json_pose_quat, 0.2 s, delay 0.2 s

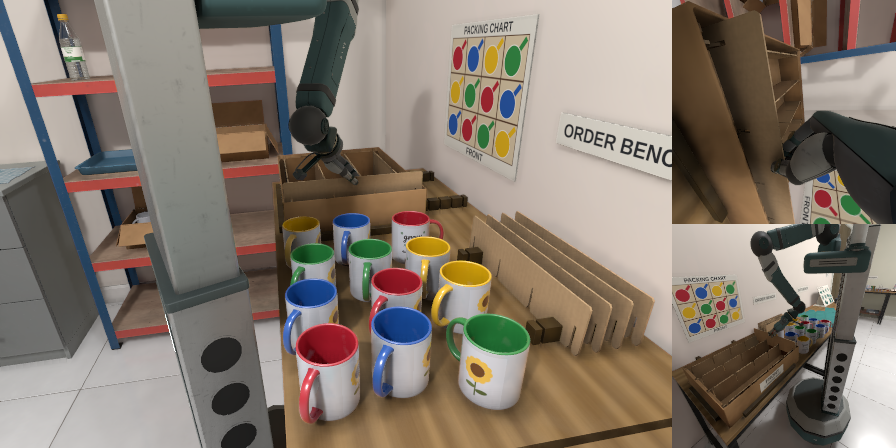R 325 169 137, 63 -13 -77, 27 96 5, 0, tips 15 40 124, 20 51 125, 3 51 124. Base. Camera -167 -643 442, 43 80 -41, 87 -49 -5
{"arm": {"position": [0.325, 0.169, 0.137], "rotation": [0.341, 0.135, 0.930, -0.021], "gripper": 0.000, "thumb": [0.015, 0.040, 0.124], "index": [0.020, 0.051, 0.125], "middle": [0.003, 0.051, 0.124]}, "base": [0.000, 0.000, 0.000]}

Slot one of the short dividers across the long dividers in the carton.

{"arm": {"position": [0.324, 0.167, 0.120], "rotation": [0.339, 0.142, 0.930, -0.016], "thumb": [0.017, 0.072, 0.106], "index": [0.019, 0.027, 0.111], "middle": [0.005, 0.037, 0.116]}}
